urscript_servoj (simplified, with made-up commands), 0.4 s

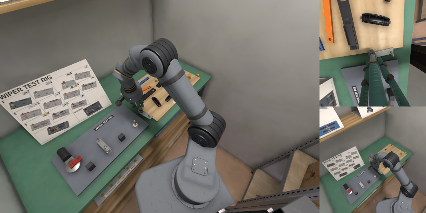R joints 38 -72 39 97 -27 53 54, 533 75 48, 7 -15 -99, -43 -90 11, 31. Torso joints 745. Camera 10 143 732, 57 -21 -79, -35 -94 0
servoj([0.6675, -1.2505, 0.6821, 1.6994, -0.4789, 0.9310, 0.9437])
rq_move(193)
set_torso([0.745])

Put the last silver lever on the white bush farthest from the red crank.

servoj([0.6734, -1.2590, 0.6960, 1.7063, -0.4810, 0.9047, 0.9637])
